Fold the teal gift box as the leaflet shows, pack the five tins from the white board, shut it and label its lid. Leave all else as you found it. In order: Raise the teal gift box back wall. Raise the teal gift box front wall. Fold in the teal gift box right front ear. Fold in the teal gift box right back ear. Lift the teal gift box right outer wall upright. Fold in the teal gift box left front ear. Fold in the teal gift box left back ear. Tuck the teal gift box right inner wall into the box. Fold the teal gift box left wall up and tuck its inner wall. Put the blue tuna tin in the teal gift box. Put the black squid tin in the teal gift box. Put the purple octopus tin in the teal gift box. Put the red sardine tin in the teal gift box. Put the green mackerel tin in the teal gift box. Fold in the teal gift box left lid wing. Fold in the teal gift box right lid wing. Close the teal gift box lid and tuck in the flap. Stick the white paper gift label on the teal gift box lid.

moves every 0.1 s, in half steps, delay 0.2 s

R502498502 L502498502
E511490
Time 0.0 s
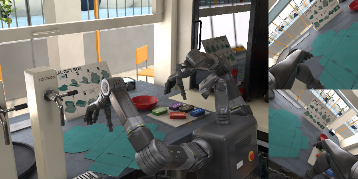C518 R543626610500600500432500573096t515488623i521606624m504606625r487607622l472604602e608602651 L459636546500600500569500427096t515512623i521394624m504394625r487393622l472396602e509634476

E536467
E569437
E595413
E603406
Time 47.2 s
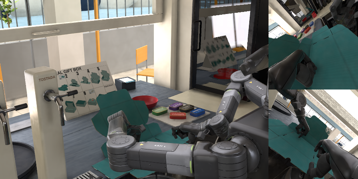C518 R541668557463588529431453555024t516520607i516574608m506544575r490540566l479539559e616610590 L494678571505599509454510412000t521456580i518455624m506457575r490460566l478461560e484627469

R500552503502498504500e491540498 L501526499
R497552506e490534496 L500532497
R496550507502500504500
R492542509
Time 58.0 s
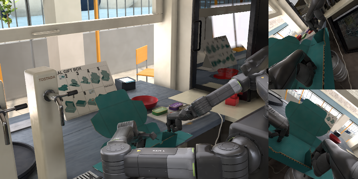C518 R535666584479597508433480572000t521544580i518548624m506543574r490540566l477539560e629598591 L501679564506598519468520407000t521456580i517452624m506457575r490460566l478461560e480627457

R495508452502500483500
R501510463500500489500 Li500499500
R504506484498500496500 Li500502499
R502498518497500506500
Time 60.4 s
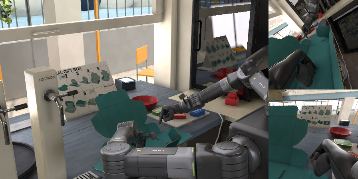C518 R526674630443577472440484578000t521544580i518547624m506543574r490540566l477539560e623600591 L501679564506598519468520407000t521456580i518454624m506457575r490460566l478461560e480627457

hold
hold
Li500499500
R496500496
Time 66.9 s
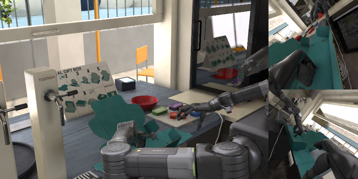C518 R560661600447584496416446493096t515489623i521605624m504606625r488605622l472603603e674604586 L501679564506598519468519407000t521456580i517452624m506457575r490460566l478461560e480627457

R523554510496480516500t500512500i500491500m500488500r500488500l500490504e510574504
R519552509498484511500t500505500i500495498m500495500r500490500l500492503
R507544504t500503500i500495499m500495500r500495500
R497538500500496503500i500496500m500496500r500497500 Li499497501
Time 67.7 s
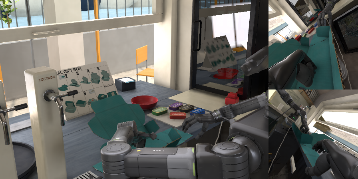C518 R564678602440579487423438483065t515509624i521589625m504589625r488588622l472590609e673619588 L501679564506598519468520407000t521456580i517452625m506457575r490460566l478461560e480627457

R471500514t500495500
R469500515
R469500515
R472496515
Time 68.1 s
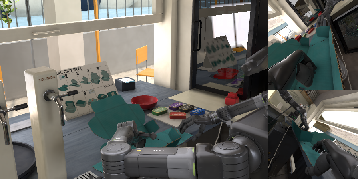C518 R559679604440579487423438483066t515506624i521588626m504588625r488588622l472590609e668620590 L501679564506598519468520407000t521456580i517452625m506457575r490460566l478461560e480627457

R479484511501500499500
R487468505501500496500
R490454499501500493500t498503500
R488442495502500489500t498504500
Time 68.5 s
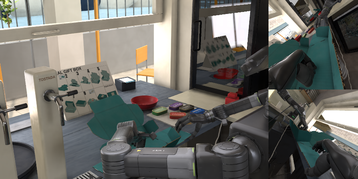C518 R556676607441579487422439483070t516503624i521588626m504588625r488588622l472590609e664619591 L501679564506598519468520407000t521456580i517452625m506457575r490460566l478461560e480627457

R481430488504500484500
R471422481506500481500t497505500 Li500499500
R461422475505500480500e474430498
R454424471505500480500e465432497
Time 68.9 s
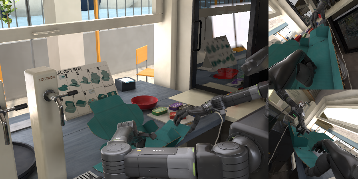C518 R553664605448585489417447482068t516504624i521588626m504588625r488588622l472590609e663607591 L501679564505598519468520407000t521456580i517451625m506457575r490460566l478461560e480627457

R448432465505500480500t497505500e455434496 Li499497501
R442438460504500481500e446432494 Li499496501
R437448453502500486500e442440492 Li499497501
R437454450502500491500e442444490 Li500501500
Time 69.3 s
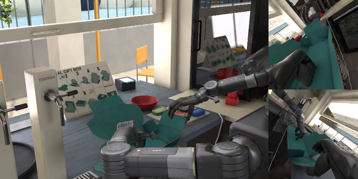C518 R544652598460591491411459481065t513507624i521588626m504588625r488588622l472590609e655595590 L501679564505598519468519407000t521456580i517451625m506457575r490460566l478461560e480627457

R437466447e442454490 Li500499500
R439474449t501501501 Li500501500
R459486465
R488496489t502501501 Li500499500
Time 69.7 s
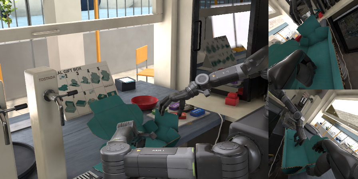C518 R532644588463593492409463480065t513507624i521588626m504588625r488588622l472590609e644585588 L501679564506598519468520407000t521456580i517451625m506457575r490460566l478461560e480626457

R525508520 Li500502499
R554516545t502501500
R570518559499498501500t502500500
R575512561499494501500 Li501503499
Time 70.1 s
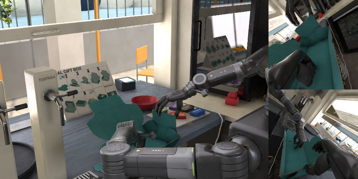C518 R535645590463593492409462480065t514508625i521588626m504588625r488588622l472590609e646586588 L501679564506598519468520407000t521456580i517451625m506457575r490460566l478461560e480626457

R575506558500492503500t502500499e567550504
R573500557500492503500t501499499e562556503 Li500503499
R576500556500494503500t500499500e559556500 Li500503499
R570500554499494501500t499499500
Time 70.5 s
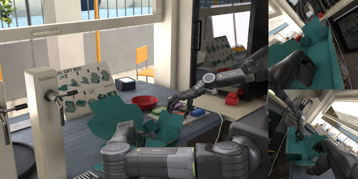C518 R550647602462592490411460477065t516507624i521588626m504588625r488588622l472590609e659596590 L501679564506598519468520407000t521456580i517452624m506457575r490460566l478461560e480627457

R547500535499496501500
R518500513
Li501503499
Li501503499
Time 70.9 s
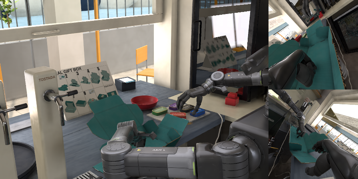C518 R560647610460591489413459474066t515506624i521588626m504588625r488588622l472590609e666602589 L501679564505598519468520407000t521456580i517452624m506457575r490460566l478461560e480626457

hold
hold
R465492482502494491500t500503500i500498500m500497500r500497500l500495501 L500502492492496500500i500504499
R432486462506488484500t500508500i500492500m500492500r500492500l500490501 L498472493490488502500e497460503
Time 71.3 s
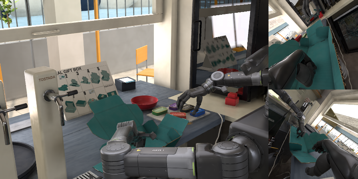C518 R560647610461591489412459474066t515506624i521588626m504588625r488588622l472590609e666602589 L501679564506598519468520407000t521456580i517452625m506457575r490460566l478461560e480626457

R407480447510484477500t500512500i500489500m500488500r500488500l500487500 L494440495492482503500i500503499
R409480446510484477500t500512500i500489500m500488500r500488500l500489500 L490418491496478502500i500499500
R413478447509484478500t500506500m500493500r500494500l500497500 L493426472500474500500
R416484447509484478500t500508499i500495499m500498499r500495500l500497500 L494438454504468501500i500498501
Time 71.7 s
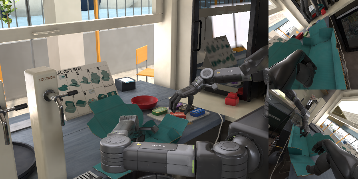C518 R545645602474596490411472464045t515517624i521577626m504577625r488577622l472577609e649593590 L499670563503599514478514404000t521456580i518455624m506457575r490460566l478461560e479618456

R423504442511484480500t500499500i500498500m500498500r500498500 L491450442509466502500i500498501
R428530436511484483500t500501500m500499500r500497500 L491458440511464500500
R432546435509484484500t501512498i500492499m500496500 L489464438511464500500i499498501
R434548436509484484500t500501500i500498500m500499500e398496474 L490464440511464500500
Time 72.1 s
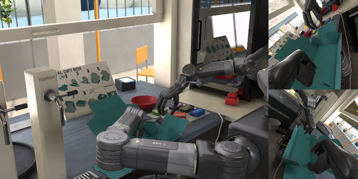C518 R530646591489599495413488453038t515520624i521573625m504573625r488573622l472574609e628587588 L497660554499598519499519402000t521456580i518453624m506457575r490460566l478461560e477612445

R440550439509486484500t500507499i500495499m500497500e403500470 L490462440511466500500
R445552444509488487500t499495501i500503500m500500501 L495466438511466500500
R466558463505492491500i500502500 L511496426508468500500
R488562483 L532528415507472501500
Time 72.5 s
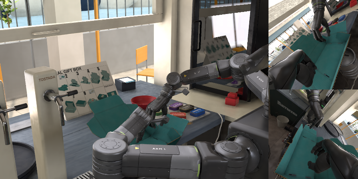C518 R518656580500600500417500444028t515527624i521568625m504571625r488571622l472574609e610587582 L495653542493596526522527406000t521456580i517453624m506457575r490460566l478461560e477611432

R501566499 L544548408506474503500e506530443
R504566501 L545552413507476504500
R504560501m500500499 L529554437506480503500
R501548501 L511558464503486503500
